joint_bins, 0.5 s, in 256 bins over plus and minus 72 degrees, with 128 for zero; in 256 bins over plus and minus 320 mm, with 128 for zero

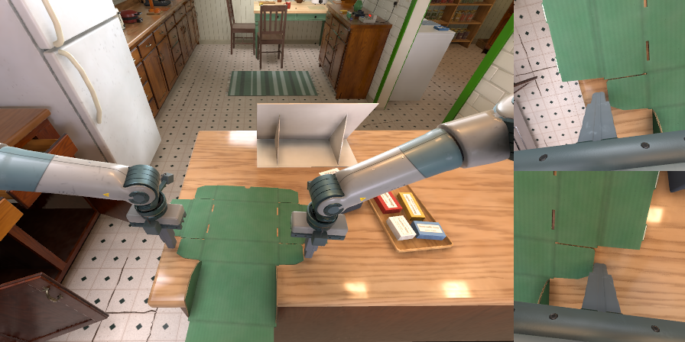R joints 95 27 -126 122 -106 59 98, 461 -121 24, 0 0 -100, 0 -100 0, 0. L joints 89 53 -119 124 -109 66 75, 464 282 24, 0 0 -100, 0 -100 0, 0. Torso joints 847. Base. Camera 137 7 662, 71 5 -70, 7 -100 0

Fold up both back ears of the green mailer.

123 128 133 125 127 132 125 0 128 124 126 127 127 126 131 0 128 128 128 128
